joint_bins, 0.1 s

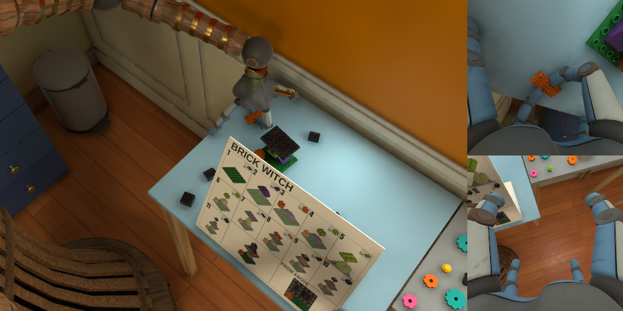R joints 26 16 0 122 19 -112 101, 646 -416 236, 49 9 -87, -36 -89 -29, 195, tips 0 -110 179, 109 0 179, 0 109 179, -109 0 179. L joints 55 62 -102 83 63 -76 138, 691 345 2, 0 0 -100, 24 -97 0, 25, tips 0 25 162, 142 0 161, 0 -20 162, -143 0 160. Torso joints 424. Base. Camera 460 -470 1198, 10 50 -86, 97 -22 -2

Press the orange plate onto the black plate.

128 128 128 128 128 128 128 255 128 128 128 128 128 128 128 128 128 128 128 128 128 129 129 130 129 126 127 13 128 128 128 125 128 131 128 128 128 129 128 129 128 128 128 128
